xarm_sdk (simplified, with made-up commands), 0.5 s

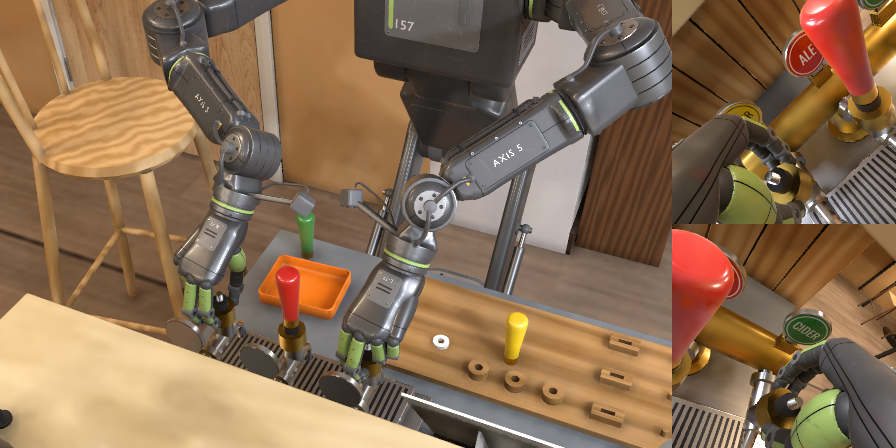R 627 -108 151, -1 -1 -100, 98 -20 0, 29, tips 16 25 124, 24 69 125, 6 70 124, -10 41 57, -21 41 52. L 625 111 150, 0 -1 -100, -98 19 0, 30, tips 14 -25 124, 24 -70 125, 6 -70 124, -9 -41 57, -21 -40 52. Base. Camera 1284 384 985, -69 -33 -65, -42 91 -2
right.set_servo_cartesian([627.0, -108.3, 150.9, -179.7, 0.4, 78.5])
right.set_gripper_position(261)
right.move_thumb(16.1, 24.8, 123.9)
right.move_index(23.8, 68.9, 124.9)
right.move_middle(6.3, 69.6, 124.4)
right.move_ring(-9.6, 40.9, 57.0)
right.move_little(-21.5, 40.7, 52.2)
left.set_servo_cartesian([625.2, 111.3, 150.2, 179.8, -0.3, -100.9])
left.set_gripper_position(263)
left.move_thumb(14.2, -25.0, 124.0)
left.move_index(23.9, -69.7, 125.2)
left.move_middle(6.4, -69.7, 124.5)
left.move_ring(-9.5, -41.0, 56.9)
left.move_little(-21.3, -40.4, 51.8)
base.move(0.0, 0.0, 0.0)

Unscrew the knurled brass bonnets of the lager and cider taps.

right.set_servo_cartesian([627.8, -110.2, 151.7, -179.8, 0.0, 120.2])
right.set_gripper_position(129)
right.move_thumb(16.7, 53.8, 113.9)
right.move_index(22.2, 54.0, 120.8)
right.move_middle(5.8, 55.9, 119.4)
right.move_ring(-10.4, 42.6, 56.0)
right.move_little(-21.4, 41.6, 51.5)
left.set_servo_cartesian([626.4, 110.2, 151.1, 179.8, -0.3, -59.2])
left.set_gripper_position(130)
left.move_thumb(18.0, -54.1, 114.2)
left.move_index(21.8, -54.3, 121.0)
left.move_middle(6.0, -57.1, 120.1)
left.move_ring(-10.3, -42.7, 55.9)
left.move_little(-21.6, -42.1, 51.2)
base.move(0.0, 0.1, 0.0)
